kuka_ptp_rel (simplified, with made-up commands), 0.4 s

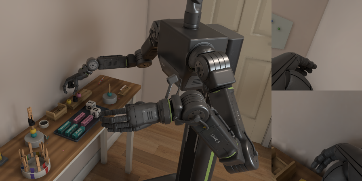R joints -5 42 7 90 55 -42 31, 506 -418 84, 28 48 -83, 86 -51 0, 34, tips 12 16 104, 20 63 105, 6 62 105, -9 34 55, -18 33 50. L joints -5 45 42 130 74 -61 62, 452 348 450, 54 -76 -37, -84 -51 -17, 81, tips 13 10 103, 18 -89 104, 3 -89 105, -11 -90 102, -24 -88 86. Torso joints 800. Base. Camera 614 921 853, -30 -81 -49, -95 32 5

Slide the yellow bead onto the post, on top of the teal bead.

R: PTP_REL {A1 0.38, A2 -0.27, A3 -0.38, A4 -0.56, A5 -0.13, A6 0.27, A7 -0.24}
R: GRIP(33.9)
L: PTP_REL {A1 0.04, A2 0.03, A3 -0.08, A4 -0.10, A5 -0.01, A6 0.04, A7 -0.04}
